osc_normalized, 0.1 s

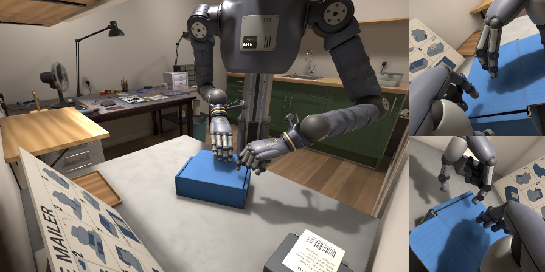R 302 -57 101, 19 8 -98, 90 38 21, 89, tips 15 -5 124, 21 100 126, 4 99 125, -12 100 122, -28 99 105. L 370 33 99, -2 -33 -94, -38 88 -30, 34, tips 15 -13 124, 15 -79 125, 6 -44 74, -9 -40 66, -21 -38 59. Base. Camera 932 77 440, -87 -30 -39, -32 95 0

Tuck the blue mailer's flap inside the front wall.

[0.007, -0.002, -0.012, 0.000, 0.000, 0.000, -0.88, 0.000, 0.000, 0.000, 0.000, 0.000, 0.000, 0.000, 0.000, 0.000, 0.000, 0.000, 0.000, 0.000, 0.000, 0.000, 0.080, -0.076, 0.003, 0.058, 0.052, -0.093, 0.29, 0.000, 0.000, 0.000, 0.000, 0.000, 0.000, 0.000, 0.000, 0.000, 0.000, 0.000, 0.000, 0.000, 0.000, 0.000, 0.000, 0.000, 0.000]
